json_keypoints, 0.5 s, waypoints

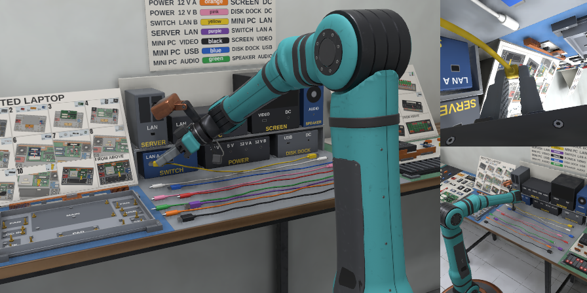R 735 127 80, 43 71 -55, -87 48 -5, 14. Camera -426 499 415, 88 -42 -24, -44 -90 -4
{"arm": {"points": [684.2, 40.9, 146.7, 750.3, 118.5, 81.2, 720.6, 134.8, 79.4]}}

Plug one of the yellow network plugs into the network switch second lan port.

{"arm": {"points": [601.9, 52.9, 159.3, 697.8, 83.4, 93.1, 689.5, 101.7, 92.6]}}
